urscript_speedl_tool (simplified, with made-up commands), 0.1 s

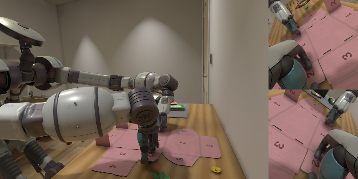R 35 348 571, 0 100 -4, 35 4 94, 25, tips 24 25 135, 25 86 134, 9 54 92. L 129 349 836, 1 100 4, 34 -4 94, 25, tips 24 -25 135, 25 -86 134, 9 -54 93. Base. Camera 351, -1 16 99, 100 6 0

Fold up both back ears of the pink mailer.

right: speedl(in_tool([-0.002, -0.006, -0.023, 0.47, -0.03, 0.03]), a=5)
right: rq_move(242)
right: set_thumb([0.000, 0.010, -0.005])
right: set_index([0.001, -0.010, -0.002])
right: set_middle([0.000, 0.000, 0.000])
left: speedl(in_tool([-0.003, 0.003, -0.022, -0.49, 0.00, -0.03]), a=5)
left: rq_move(238)
left: set_thumb([0.000, -0.013, -0.003])
left: set_index([-0.004, 0.014, -0.007])
left: set_middle([0.000, 0.005, -0.010])
set_base([0.000, 0.000, 0.00])
